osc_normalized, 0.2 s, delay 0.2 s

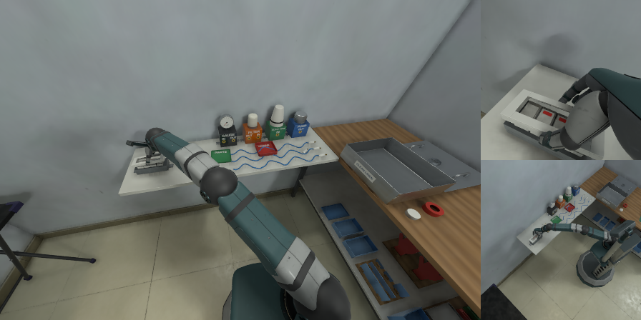R 569 644 73, -17 45 -87, 97 25 -6, 35, tips 16 11 124, 15 78 125, 6 44 63. Base. Camera 21 176 623, 71 3 -71, 4 -100 0

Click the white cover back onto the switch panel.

[0.000, -0.005, -0.016, 0.000, 0.000, 0.000, 0.59, 0.000, 0.000, 0.000, 0.000, 0.000, 0.000, 0.000, 0.000, 0.000, 0.000, 0.000, 0.000]
